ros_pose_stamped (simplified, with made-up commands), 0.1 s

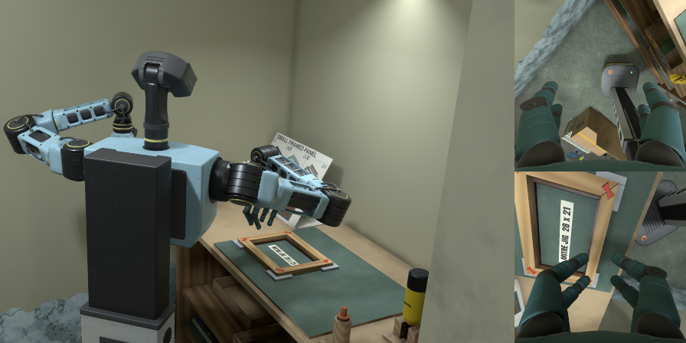R 416 -201 148, 2 1 -100, -84 55 -1, 30, tips 19 -23 131, 19 23 131, -19 23 131, -19 -23 131. L 333 240 280, 0 0 -100, 0 -100 0, 112, tips 19 66 131, 19 -66 131, -19 -66 131, -19 66 131. Base. Camera -1313 -617 886, 92 23 -30, 26 -96 6
right_pose: {position: {x: 0.4156, y: -0.2012, z: 0.1480}, orientation: {x: -0.477, y: 0.879, z: 0.000, w: 0.009}}
right_gripper: {position: 0.0297}
right_thumb: {thumb_x: 0.0187, thumb_y: -0.0231, thumb_z: 0.1313}
right_index: {index_x: 0.0186, index_y: 0.0228, index_z: 0.1308}
right_middle: {middle_x: -0.0186, middle_y: 0.0231, middle_z: 0.1310}
right_ring: {ring_x: -0.0186, ring_y: -0.0231, ring_z: 0.1310}
left_pose: {position: {x: 0.3327, y: 0.2402, z: 0.2800}, orientation: {x: 1.000, y: 0.000, z: -0.001, w: 0.000}}
left_gripper: {position: 0.1117}
left_thumb: {thumb_x: 0.0186, thumb_y: 0.0661, thumb_z: 0.1310}
left_index: {index_x: 0.0186, index_y: -0.0661, index_z: 0.1310}
left_middle: {middle_x: -0.0186, middle_y: -0.0661, middle_z: 0.1310}
left_ring: {ring_x: -0.0186, ring_y: 0.0662, ring_z: 0.1310}
base: {forward: 0.0000, left: 0.0000, turn_left: 0.000}

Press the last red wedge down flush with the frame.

right_pose: {position: {x: 0.3785, y: -0.2352, z: 0.1714}, orientation: {x: -0.389, y: 0.921, z: 0.001, w: 0.000}}
right_gripper: {position: 0.0294}
right_index: {index_x: 0.0186, index_y: 0.0229, index_z: 0.1308}
right_middle: {middle_x: -0.0186, middle_y: 0.0230, middle_z: 0.1309}
right_ring: {ring_x: -0.0186, ring_y: -0.0233, ring_z: 0.1310}
left_pose: {position: {x: 0.3327, y: 0.2403, z: 0.2797}, orientation: {x: 1.000, y: 0.000, z: -0.001, w: 0.000}}
base: {forward: -0.0001, left: -0.0001, turn_left: 0.000}
